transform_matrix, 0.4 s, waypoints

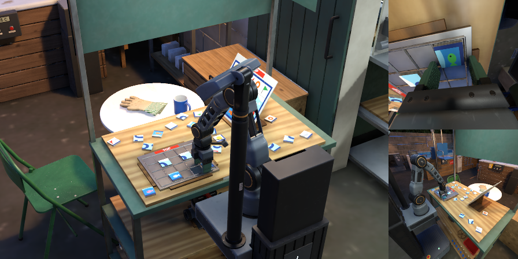R 365 57 48, 0 0 -100, -100 1 0, 62. Base. Camera -1122 898 1419, 72 -39 -57, -48 -88 -1
matrix: -0.013 -1.000 -0.004 0.365 -1.000 0.013 -0.003 0.057 0.003 0.004 -1.000 0.048; gripper: 0.062
base: 0.000 0.000 0.000

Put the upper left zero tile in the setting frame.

matrix: 0.049 -0.999 -0.006 0.366 -0.999 -0.049 -0.001 0.019 0.000 0.006 -1.000 0.081
